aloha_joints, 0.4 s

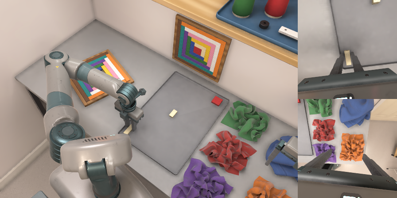R joints 109 58 -86 112 -73 104 -124, 520 -334 281, 0 0 -100, 0 -100 0, 128. L joints 71 65 -85 142 75 -89 84, 382 295 25, 0 0 -100, 13 -99 0, 31. Torso joints 631. Camera -31 -240 1172, 42 41 -81, 70 -72 -1
[1.241, 1.134, -1.483, 2.474, 1.316, -1.551, 1.467, 0.24, 1.899, 1.013, -1.506, 1.952, -1.276, 1.820, -2.160, 1.00, 0.631]

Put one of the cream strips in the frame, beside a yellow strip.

[1.242, 1.132, -1.483, 2.474, 1.318, -1.552, 1.469, 0.00, 1.899, 1.013, -1.506, 1.952, -1.277, 1.820, -2.160, 1.00, 0.631]
